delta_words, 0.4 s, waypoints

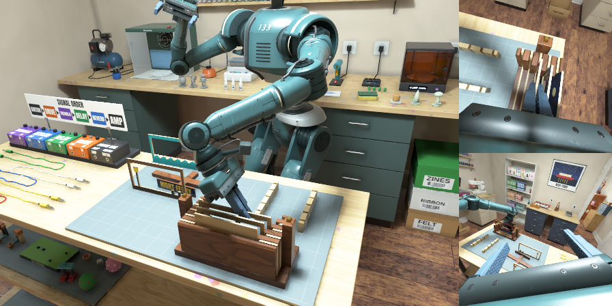R -197 100 1226, -13 23 -97, -91 -41 3, 110. L 8 464 604, 48 85 -23, -43 0 -90, 3. Base. Camera 1402, -3 46 89, 100 6 0

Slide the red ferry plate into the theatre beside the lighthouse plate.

R right 0 L tipaway 0 open 10 B500500500
